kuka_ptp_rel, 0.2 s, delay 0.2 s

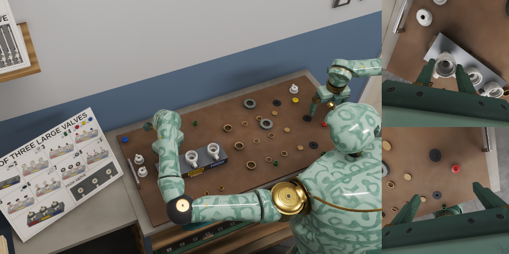R joints 135 44 -99 120 -102 108 -130, 444 -167 144, 1 0 -100, -17 -99 0, 110. L joints 118 78 -86 96 141 -131 89, 488 478 115, 0 0 -100, 38 -93 0, 44. Torso joints 176. Base. Camera -325 751 1348, 58 -26 -78, -40 -92 1

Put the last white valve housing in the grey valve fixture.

L: PTP_REL {A1 -1.60, A2 0.54, A3 -0.02, A4 0.63, A5 -2.03, A6 2.52, A7 -1.55}
L: GRIP(33.9)
